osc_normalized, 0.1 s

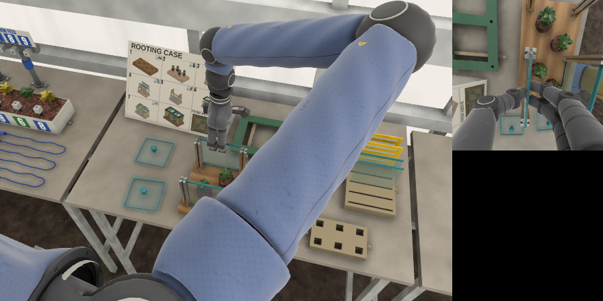R 736 -115 194, -6 0 -100, -100 -4 6, 0, tips 0 -11 176, 15 10 177, -15 9 178. Base. Camera 31 -343 1111, 59 17 -79, 27 -96 -1

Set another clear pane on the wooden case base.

[0.000, -0.001, -0.030, 0.000, 0.000, 0.000, 1.00, 0.000, -0.018, 0.010, 0.000, 0.011, 0.005, 0.000, 0.010, 0.005, 0.000, 0.000, 0.000]
